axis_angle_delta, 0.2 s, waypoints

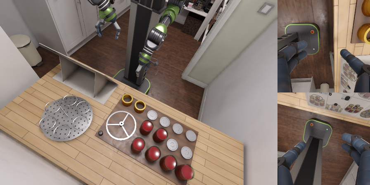R 342 -13 322, 0 0 -100, 39 -92 0, 76, tips 0 -47 146, 12 46 147, -12 46 147. L 315 232 159, -1 1 -100, 100 -9 -1, 71, tips 0 45 145, 12 -43 147, -12 -43 147. Base. Camera 884 431 800, -53 -17 -83, -50 85 15

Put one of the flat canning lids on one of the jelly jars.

right position: 0.2 0.1 -0.1; rotation: -0.59 0.81 -0.02 0.1; gripper: 7.7; thumb: 0.0 0.0 0.0; index: 0.0 0.0 0.0; middle: 0.0 0.0 0.0
left position: 0.1 0.1 -0.1; rotation: -0.58 0.82 0.01 0.1; gripper: 7.1; thumb: 0.0 0.0 0.0; index: 0.0 0.0 0.0; middle: 0.0 0.0 0.0
base: 4.7 1.9 2.8
